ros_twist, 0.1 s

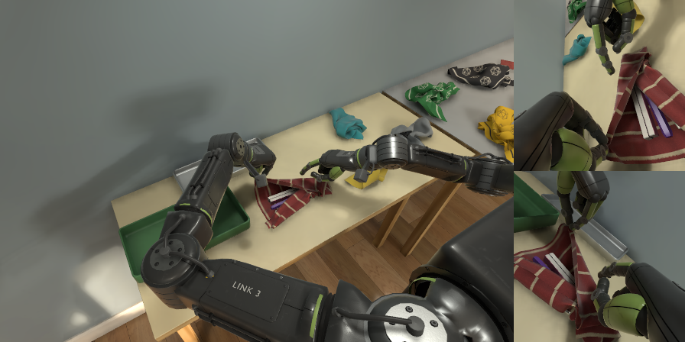R 459 -45 841, 10 19 -98, 93 32 16, 0, tips 33 78 95, 29 110 121, 5 40 64, -10 38 59, -22 37 55. L 556 106 862, 17 0 -99, -17 98 -3, 0, tips 12 -42 122, 17 -53 124, 7 -45 63, -10 -43 56, -22 -41 51. Base. Camera 53 390 1515, 59 -32 -74, -50 -87 -2

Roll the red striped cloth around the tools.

right_twist: {linear: {x: -0.011, y: 0.004, z: 0.006}, angular: {x: 0.10, y: -0.10, z: -0.26}}
right_gripper: {position: 0.000}
right_thumb: {thumb_x: 0.000, thumb_y: 0.000, thumb_z: 0.000}
right_index: {index_x: 0.000, index_y: 0.000, index_z: 0.000}
right_middle: {middle_x: 0.000, middle_y: 0.000, middle_z: 0.000}
right_ring: {ring_x: 0.000, ring_y: 0.000, ring_z: 0.000}
right_little: {little_x: 0.000, little_y: 0.000, little_z: 0.000}
left_twist: {linear: {x: 0.000, y: 0.002, z: 0.007}, angular: {x: 0.00, y: 0.00, z: 0.00}}
left_gripper: {position: 0.000}
left_thumb: {thumb_x: 0.000, thumb_y: 0.000, thumb_z: 0.000}
left_index: {index_x: 0.000, index_y: 0.000, index_z: 0.000}
left_middle: {middle_x: 0.000, middle_y: 0.000, middle_z: 0.000}
left_ring: {ring_x: 0.000, ring_y: 0.000, ring_z: 0.000}
left_little: {little_x: 0.000, little_y: 0.000, little_z: 0.000}
cmd_vel: {linear: {x: 0.000, y: 0.000}, angular: {z: 0.00}}
